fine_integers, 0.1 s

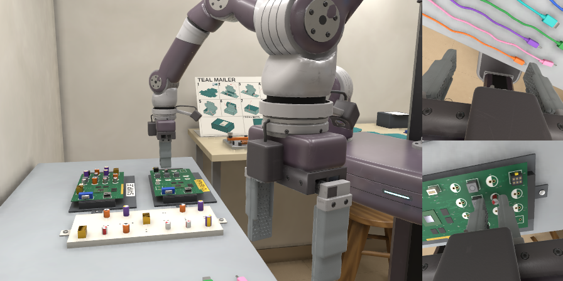R 277 -561 46, 0 0 -100, -29 -96 0, 18. L 429 148 132, 0 0 -100, 0 -100 0, 94. Base. Camera 687 447 319, -47 -86 -19, -88 48 0
27689,-56136,4636,31064,-4642,31,1779,42946,14850,13229,-31391,1,30,9400,0,0,0

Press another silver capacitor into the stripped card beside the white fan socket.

30001,-53304,5190,31086,-4623,15,1779,42954,14864,13216,-31410,2,19,9400,11,-4,0
